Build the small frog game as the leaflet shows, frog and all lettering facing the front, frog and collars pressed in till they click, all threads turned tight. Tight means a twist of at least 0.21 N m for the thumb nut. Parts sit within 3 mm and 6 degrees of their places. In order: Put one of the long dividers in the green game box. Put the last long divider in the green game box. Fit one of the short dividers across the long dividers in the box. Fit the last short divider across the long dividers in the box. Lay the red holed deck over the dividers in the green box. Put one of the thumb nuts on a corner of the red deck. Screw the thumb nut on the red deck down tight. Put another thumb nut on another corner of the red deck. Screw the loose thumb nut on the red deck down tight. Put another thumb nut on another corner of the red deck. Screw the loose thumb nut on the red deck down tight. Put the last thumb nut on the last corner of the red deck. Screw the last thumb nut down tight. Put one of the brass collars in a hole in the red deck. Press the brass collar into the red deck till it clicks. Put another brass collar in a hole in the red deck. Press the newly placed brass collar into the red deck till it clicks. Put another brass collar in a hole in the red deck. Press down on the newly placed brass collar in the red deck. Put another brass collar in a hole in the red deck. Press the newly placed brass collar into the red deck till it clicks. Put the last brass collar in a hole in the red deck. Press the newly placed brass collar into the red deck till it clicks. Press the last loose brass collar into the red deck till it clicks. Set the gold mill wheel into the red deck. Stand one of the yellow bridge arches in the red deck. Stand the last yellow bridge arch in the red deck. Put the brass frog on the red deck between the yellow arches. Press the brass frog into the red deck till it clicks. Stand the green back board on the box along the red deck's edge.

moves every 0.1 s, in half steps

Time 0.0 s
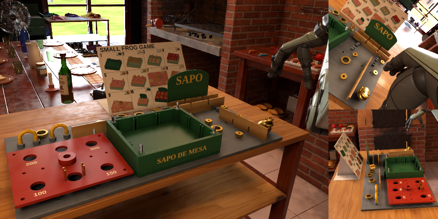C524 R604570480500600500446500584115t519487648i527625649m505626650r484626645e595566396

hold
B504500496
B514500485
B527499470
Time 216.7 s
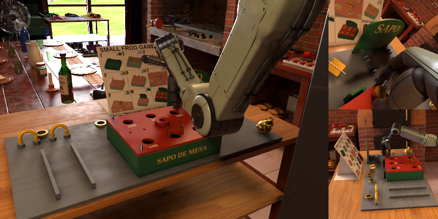C524 R516605508501600500547500588029t518531649i530578650m508579650r487552568e533570401

R500502500502430502500t501501500i500501500r500499506
R500500500502432502500i500502500r500499506
R500500500500432502500r500499506
R500502500500432502500r500498505
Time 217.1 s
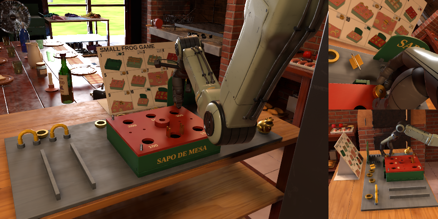C524 R516605508501600500502500600030t519531649i530580650m508580650r487550574e539573398

R500502500500434502500r500498505
R500500500500434502500r500499503
R500500500500432502500
R500500500500430502500
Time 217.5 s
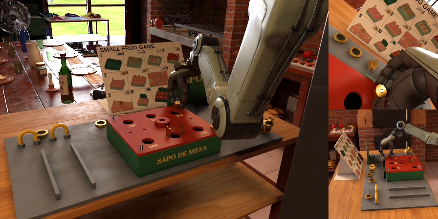C524 R516605508501600501448500585030t519532649i530580650m508580650r487548580e544571402

R500500500500430502500
R500498500498428502500
R500498500498426502500
R500498502500422502500
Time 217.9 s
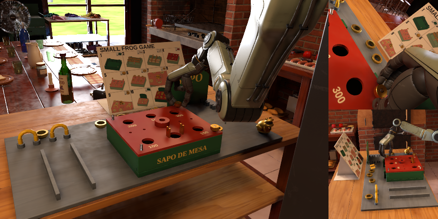C524 R516605508501600501411501545030t519532649i530580650m508580650r487548580e547564414

R500500500498422502500
R500498500498428502500
R500498500498432502500
R500496500500446502500
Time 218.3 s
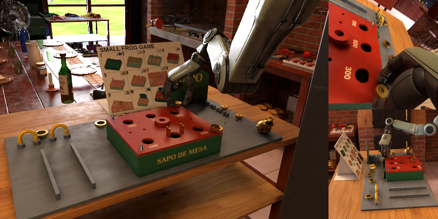C524 R516605508500600501400500497030t519532649i530580650m508580650r487548580e547551430

R498496500500472502500
hold
hold
hold
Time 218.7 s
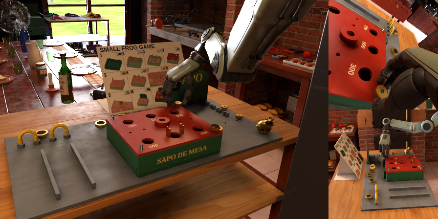C524 R516605508499600500402500478030t519532649i530580650m508580650r487548580e547548434

R502500502500502500500t501504500i500498500m500497500
R500502502500504498500t501505500i500496500m500495500
R500502500500504498500t500505500m500495500
R500500500500504500500t500504500i500496500m500495500
